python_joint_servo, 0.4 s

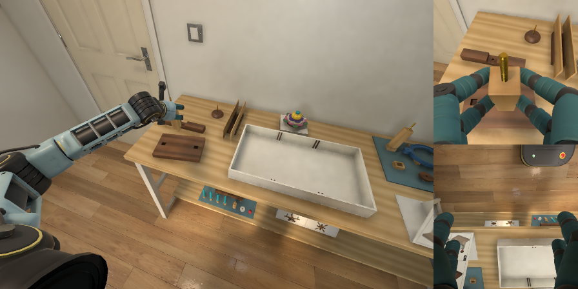R joints -32 83 61 131 -75 115 129, 308 -361 370, 0 0 -100, 0 100 0, 112, tips 19 -66 131, 19 66 131, -19 66 131, -19 -66 131. L joints 39 64 -40 102 -146 57 -41, 626 391 256, 77 16 -62, 20 -98 0, 23, tips 19 19 130, 19 -20 131, -19 -20 131, -19 19 131. Torso joints 780. Base. Head 20 46. Camera 129 27 681, 65 24 -72, 34 -94 0
right.servo_j([-0.550, 1.455, 1.057, 2.282, -1.302, 2.012, 2.256])
right.gripper.move(0.112)
right.move_thumb(0.019, -0.066, 0.131)
right.move_index(0.019, 0.066, 0.131)
right.move_middle(-0.019, 0.066, 0.131)
right.move_ring(-0.019, -0.066, 0.131)
left.servo_j([0.673, 1.112, -0.700, 1.774, -2.552, 0.989, -0.718])
left.gripper.move(0.023)
left.move_thumb(0.019, 0.019, 0.130)
left.move_index(0.019, -0.020, 0.131)
left.move_middle(-0.019, -0.020, 0.131)
left.move_ring(-0.019, 0.019, 0.131)
torso.move(0.780)
base.move(0.000, 0.000, 0.000)
head.move(0.350, 0.798)

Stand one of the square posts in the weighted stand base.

left.servo_j([0.608, 1.087, -0.743, 1.426, -2.470, 0.634, -0.902])
left.gripper.move(0.008)
left.move_thumb(0.019, -0.008, 0.117)
left.move_index(0.019, 0.024, 0.100)
left.move_middle(-0.019, 0.023, 0.101)
left.move_ring(-0.019, -0.023, 0.102)
head.move(0.348, 0.799)
